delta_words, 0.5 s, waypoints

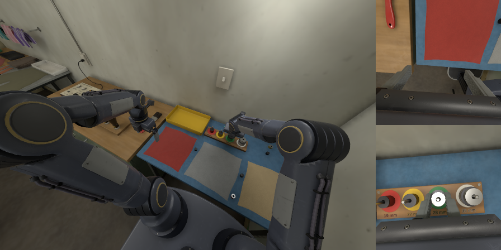R 279 637 474, 19 91 37, 89 0 -46, 27. L -204 514 380, 0 100 0, 88 0 -47, 110. Base. Camera 1541, 0 76 66, 100 0 0

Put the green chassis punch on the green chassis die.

R left 1 down 8 open 12 L right 0 tipaway 0 B500500500
